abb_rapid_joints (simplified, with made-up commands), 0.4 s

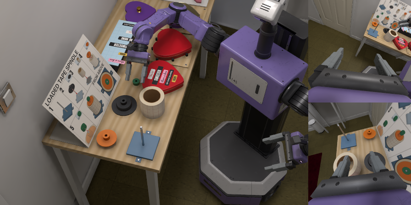R joints 126 106 75 127 84 73 -28, 463 -347 174, 64 44 -63, 52 -85 -5, 60. L joints 146 95 76 115 96 96 -41, 421 323 307, 51 -61 -61, -72 -69 10, 94. Torso joints 601. Base. Camera 1134 616 1524, -38 -48 -79, -74 67 -4
T_ROB_R: MoveAbsJ [126.3,105.8,75.0,126.9,84.1,72.6,-27.6], v10, fine, tool0;
T_ROB_R: g_MoveTo 60.0;
T_ROB_L: MoveAbsJ [145.8,95.2,76.4,115.2,96.5,95.9,-40.7], v10, fine, tool0;
T_ROB_L: g_MoveTo 94.0;
Set_torso [601.1];
Set_base [0.0,0.0,0.0];

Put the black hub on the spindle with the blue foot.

T_ROB_R: MoveAbsJ [121.6,106.2,64.5,125.0,73.2,54.2,-16.1], v300, fine, tool0;
